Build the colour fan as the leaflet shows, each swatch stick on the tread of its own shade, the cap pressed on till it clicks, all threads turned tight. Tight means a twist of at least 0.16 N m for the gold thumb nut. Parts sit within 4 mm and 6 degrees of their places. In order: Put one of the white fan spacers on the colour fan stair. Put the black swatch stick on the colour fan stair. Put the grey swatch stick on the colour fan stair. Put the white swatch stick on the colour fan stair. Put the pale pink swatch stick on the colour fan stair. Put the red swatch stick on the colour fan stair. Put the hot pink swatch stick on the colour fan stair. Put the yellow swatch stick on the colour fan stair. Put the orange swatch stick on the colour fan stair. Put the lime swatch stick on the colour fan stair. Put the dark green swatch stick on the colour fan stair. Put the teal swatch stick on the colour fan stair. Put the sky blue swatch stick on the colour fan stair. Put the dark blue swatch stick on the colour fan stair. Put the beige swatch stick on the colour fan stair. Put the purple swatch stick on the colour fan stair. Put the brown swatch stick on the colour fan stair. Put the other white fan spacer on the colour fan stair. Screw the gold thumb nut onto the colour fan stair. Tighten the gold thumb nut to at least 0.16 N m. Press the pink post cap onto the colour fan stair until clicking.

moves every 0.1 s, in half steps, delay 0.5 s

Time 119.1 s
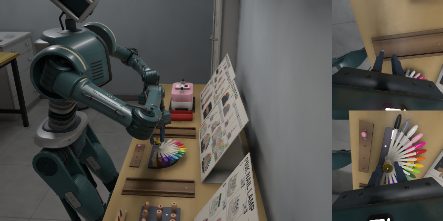C524 R488678565500600500592500539035e481619490 L481679621500600500591500458023e452620690

R500500500500388500500
R500500500500390500500e512468504
R500500500498390501500
R500498500498388501500
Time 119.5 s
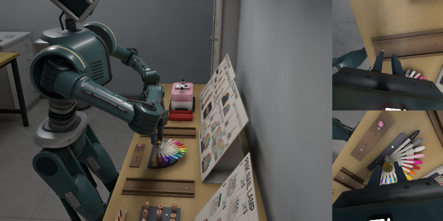C524 R488678565500600500549500587035e483615490 L481679621500600500591500458023e452620690

R500498500500390500500
R500500500500390500500
R502500499500388500500
R502500499498388501500
